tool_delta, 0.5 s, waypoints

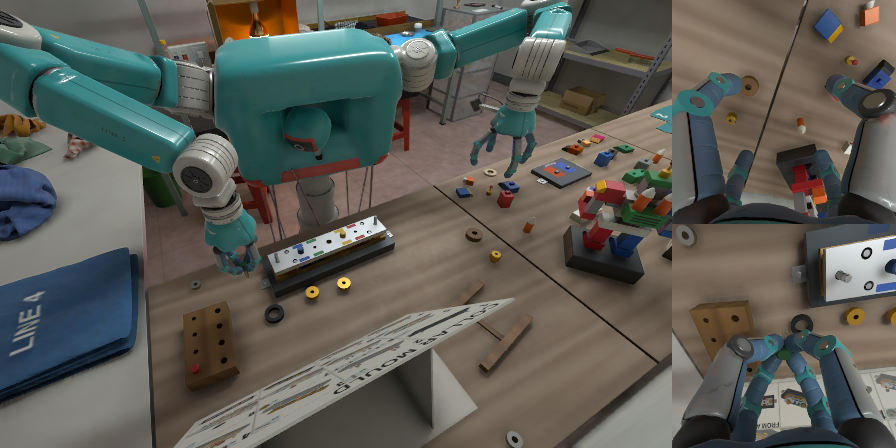R -189 441 371, -1 100 0, 89 1 -46, 8, tips 0 -10 123, 10 0 123, 0 12 122, -12 0 123. L 365 392 626, -1 100 1, -1 -1 100, 94, tips 0 54 123, 54 0 123, 0 -54 123, -54 0 123. Base. Camera 576, -2 68 73, 100 3 0

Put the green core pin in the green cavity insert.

R643555512500501499492t500512493i485500491m500484490r517500490 L500500500500500500499i500500500m500500500r500500500 B500500500
